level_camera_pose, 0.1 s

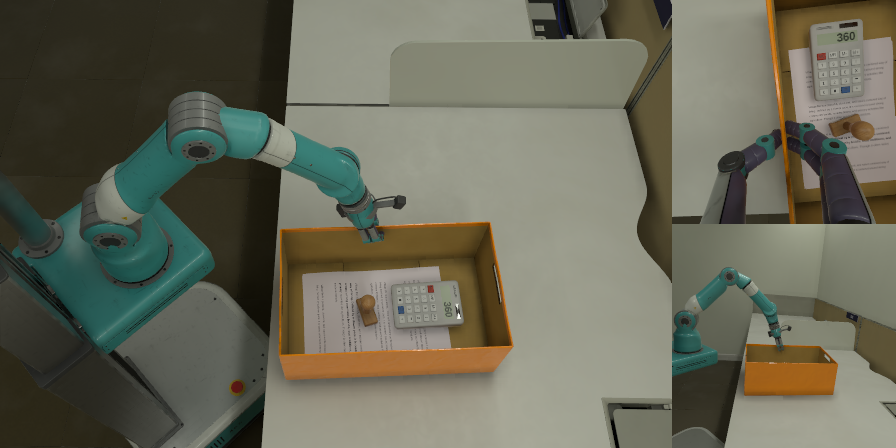R 76 1106 602, 34 94 -1, -2 0 -100, 0, tips 0 -6 120, 10 5 121, -10 6 122. Camera 1247, 0 87 49, 100 1 0
R519777400534594499498500400000t500500500i500500500m500500500

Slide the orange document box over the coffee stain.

R521776389534594499498500400000t500522486i500483491m500482491
